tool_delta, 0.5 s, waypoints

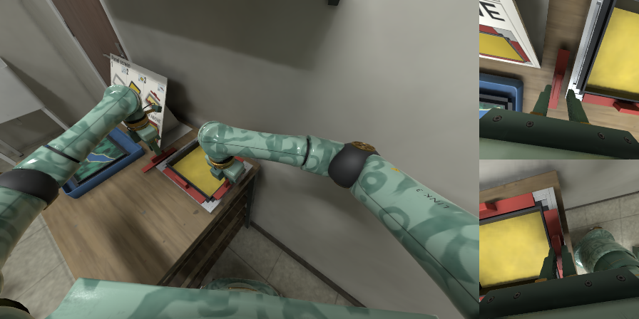R -33 461 292, 10 99 11, 79 -1 -61, 11. L -326 454 419, 1 100 0, 77 0 -63, 30. Base. Camera 523, 0 77 63, 100 0 0

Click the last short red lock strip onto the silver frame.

R500500500500500500489 L499496535500500498500 B500500500
